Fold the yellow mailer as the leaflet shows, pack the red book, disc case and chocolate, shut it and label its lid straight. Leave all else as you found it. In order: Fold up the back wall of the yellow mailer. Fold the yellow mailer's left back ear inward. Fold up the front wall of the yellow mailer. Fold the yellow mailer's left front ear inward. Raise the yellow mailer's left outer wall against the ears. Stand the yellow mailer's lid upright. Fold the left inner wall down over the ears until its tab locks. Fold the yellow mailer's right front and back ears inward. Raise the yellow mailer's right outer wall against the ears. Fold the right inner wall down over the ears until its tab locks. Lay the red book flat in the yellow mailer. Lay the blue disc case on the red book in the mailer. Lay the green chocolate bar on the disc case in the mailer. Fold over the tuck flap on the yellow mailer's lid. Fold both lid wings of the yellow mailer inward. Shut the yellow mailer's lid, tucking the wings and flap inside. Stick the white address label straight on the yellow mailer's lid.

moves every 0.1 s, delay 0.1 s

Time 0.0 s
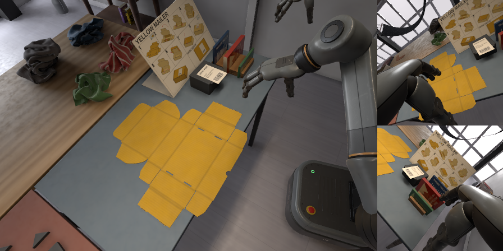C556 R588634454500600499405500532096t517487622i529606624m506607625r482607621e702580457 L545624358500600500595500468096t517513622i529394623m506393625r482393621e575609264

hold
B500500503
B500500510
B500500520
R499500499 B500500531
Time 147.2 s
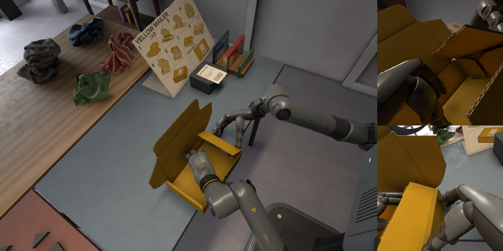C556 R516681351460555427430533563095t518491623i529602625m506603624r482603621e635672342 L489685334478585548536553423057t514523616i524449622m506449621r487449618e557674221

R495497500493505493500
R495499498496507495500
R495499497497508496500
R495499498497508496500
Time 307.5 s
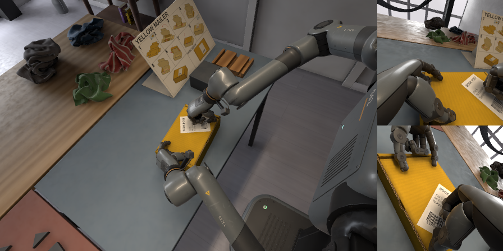C556 R494681369514599499401514502006t517516608i523533579m506544575r487540567e595619402 L471677342534566567591495459046t519496624i527410625m506457573r487460565e537657232

hold
hold
R499495500 L501499500
R499489499 L500493499498500500500
R499485495 L494491492494499502500
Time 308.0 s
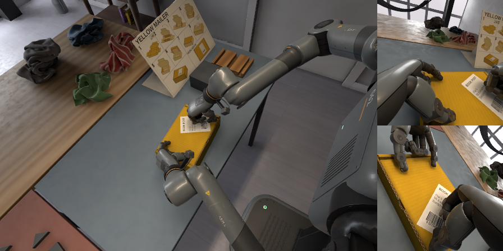C556 R494680369514599499401514502006t517516608i523533579m506544575r487540567e596619403 L471677342534566566591495458046t518496624i527410625m506457573r487459565e537657232

R500484490 L489493483490498504500t499501500i500499500m500500502r500500502
R500484487 L486494479489497505500
R499485487 L486495481489497504500r500500501
R499491493 L492497489493499502500
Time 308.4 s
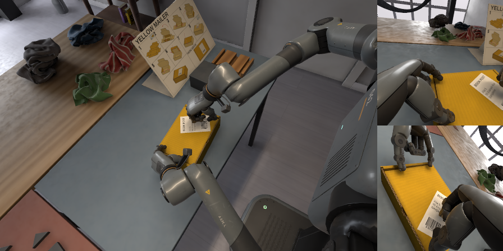C556 R494673366514599499401514502006t517516608i523533579m506544575r487540567e595617403 L467674335529576558592494462047t517497624i527410625m506457575r487459567e535656231

R500498498 L497500496498500501500
hold
hold
L501500500
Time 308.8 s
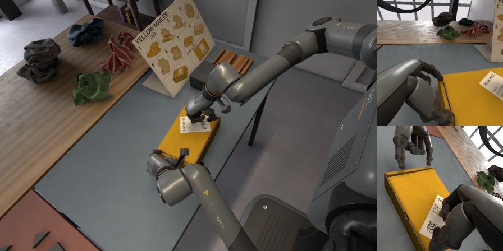C556 R494671364514599499401514502006t517516608i523533579m506544575r487540567e594617403 L465674332527580554593494463047t517497624i528410625m506457575r487459567e534656230

hold
L501500501
R501500499 L501501501
hold
hold
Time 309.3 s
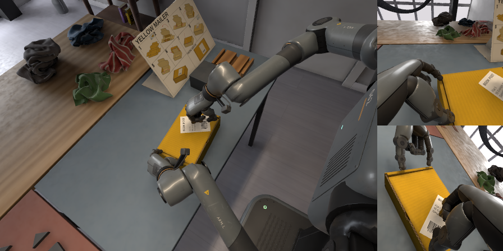C556 R494671364514599499401514502006t517516608i523533579m506544575r487540567e594617403 L465674332527580554593494463047t517497624i528410625m506457575r487459567e534656231

hold
Rt500500501i500500504
Rt500496508i500507525
Rt500486514i502532544
Rt500475513i505561540
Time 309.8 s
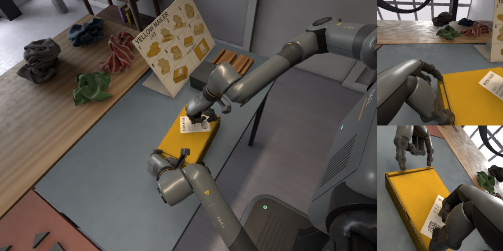C556 R494671364514599499401514502006t517516610i523533587m506544575r487540567e594617403 L465674332527580554593494463047t517497624i528410625m506457575r487459567e534656231

Rt500476507i506565519
Rt500484501
hold
hold
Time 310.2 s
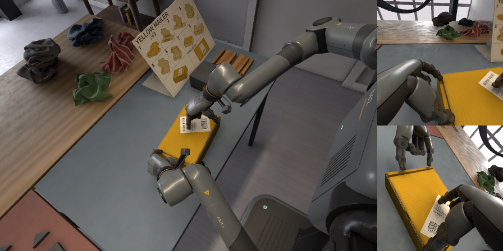C556 R494671364514599499401514502067t517489623i529601625m506544575r487540567e594617403 L465674332527580554593494463047t517497624i528410625m506457575r487459567e534656231

hold
hold
R499499495501507504500t500504501i500498500 L500501500
R497499490502513508500 L500503500
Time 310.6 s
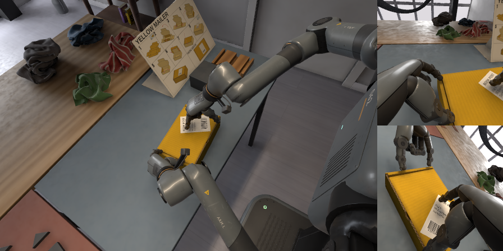C556 R494671364513599499401513503069t517488622i529603624m506544575r487540567e594617403 L465674332527580554593494463047t517497624i528410625m506457575r487459567e534656231

R497499488503515509500t500503501e502515491 L501504500
R497498488503515509500 L501504499
R497498488503515510500 L500504500
R497499488503515510500 L499504500
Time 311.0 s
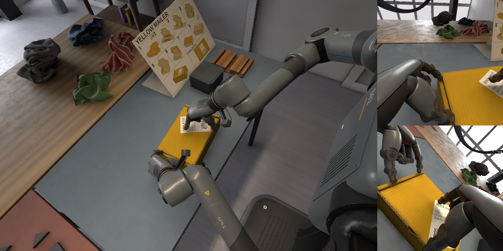C556 R492670358499600502403499526063t517491623i528597626m506544575r487540567e595624399 L466676332527580554593494463047t517497624i528410625m506457575r487459567e534655230

R497502489503515509500 L500505500
R497505490502513508500 L500506500
R497513494501508505500 L501508500
R497520500 L501510501
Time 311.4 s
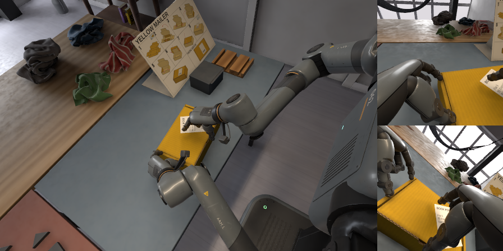C556 R491671354487599506412486545063t517491623i528597626m506544575r487540567e594633392 L465676332527579554593493463049t519498624i528410625m506457575r487459567e534655230

R497515502 Lt496499499
L502509502499500501500
R499501501500500500500 Lt494498499
Lt494497500
